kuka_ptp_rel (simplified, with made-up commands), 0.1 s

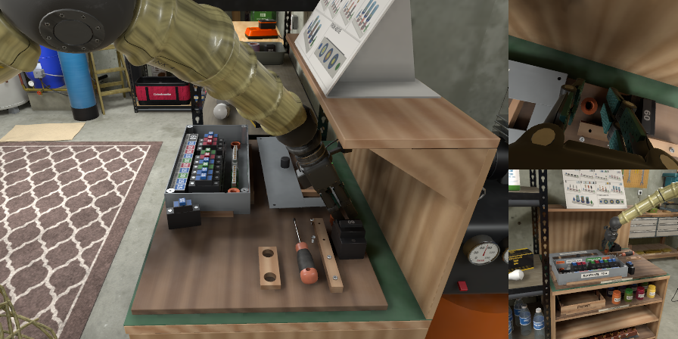R joints 122 28 29 87 -90 -42 -98, 949 -324 68, 46 -22 -86, -42 -91 0, 40. Torso joints 644. Camera 471 -845 558, 38 77 -50, 90 -44 1

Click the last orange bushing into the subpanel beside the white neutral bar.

PTP_REL {A1 -0.21, A2 -0.17, A3 -0.06, A4 -0.12, A5 -0.08, A6 0.15, A7 0.20}
